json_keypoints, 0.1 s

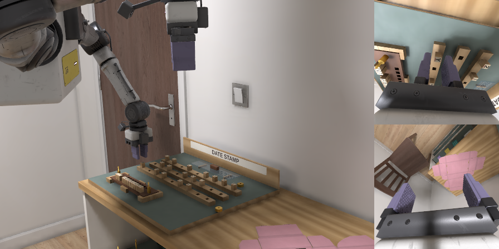R 365 -367 1400, 0 0 -100, 0 100 0, 94. L 216 523 925, -2 1 -100, 83 55 -1, 24. Base. Camera 332 -1241 1513, 4 96 -26, 100 -5 -4
{"right": {"points": [364.7, -367.0, 1520.4, 364.7, -423.9, 1400.4, 364.7, -309.9, 1400.4]}, "left": {"points": [218.2, 521.4, 1044.5, 234.7, 535.1, 924.4, 198.0, 510.7, 924.7]}, "base": [0.0, 0.0, 0.000]}

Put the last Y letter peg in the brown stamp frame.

{"right": {"points": [364.6, -367.1, 1520.5, 364.6, -424.2, 1400.6, 364.7, -310.2, 1400.5]}, "left": {"points": [218.9, 528.7, 1020.5, 236.2, 540.8, 900.4, 199.6, 516.5, 900.7]}, "base": [0.1, -0.1, 0.000]}
